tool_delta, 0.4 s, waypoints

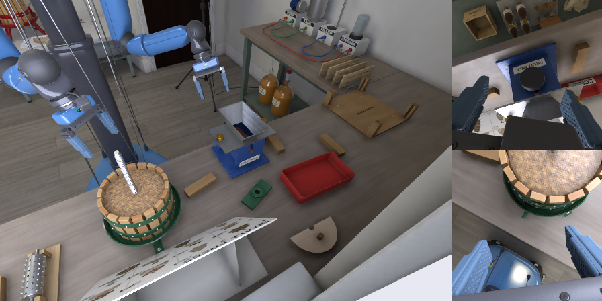R -347 484 475, 31 94 -12, -37 1 -93, 94. L -32 529 798, 31 86 -41, 95 -29 11, 94. Base. Camera 718, 2 74 68, 100 -2 0

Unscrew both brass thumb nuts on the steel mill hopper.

B503508505
